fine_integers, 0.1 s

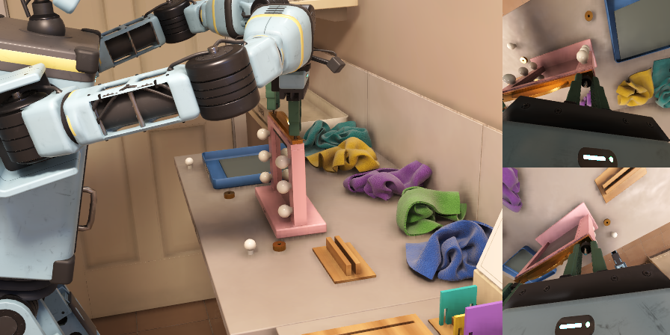R 511 -124 235, -3 3 -100, -39 -92 -2, 18. L 522 94 235, -4 -4 -100, 54 84 -5, 18. Base. Camera 186 -1296 586, 18 92 -33, 97 -21 -6
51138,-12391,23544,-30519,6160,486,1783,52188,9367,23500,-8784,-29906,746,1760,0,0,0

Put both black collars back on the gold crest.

51122,-12376,22645,-30615,6178,259,35,52307,9346,22601,-8821,-30031,388,44,4,4,0
